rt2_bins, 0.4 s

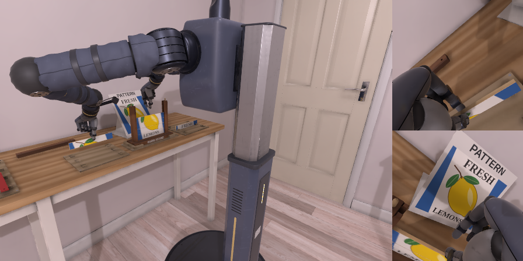R 485 -20 194, 2 -5 -100, 100 -9 2, 6, tips 15 32 124, 15 62 126, 6 44 74, -10 41 66, -21 39 60. L 548 254 82, 0 -1 -100, -100 5 0, 0, tips 15 -37 125, 16 -54 126, 7 -43 71, -10 -41 63, -21 -39 57. Base. Camera -405 652 435, 61 -72 -33, -76 -65 2

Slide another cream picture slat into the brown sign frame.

0 125 86 174 130 128 130 239 128 128 128 128 128 128 128 128 128 128 128 128 128 128 128 118 121 193 130 126 131 255 128 128 128 128 128 128 128 128 128 128 128 128 128 128 128 128 128 128
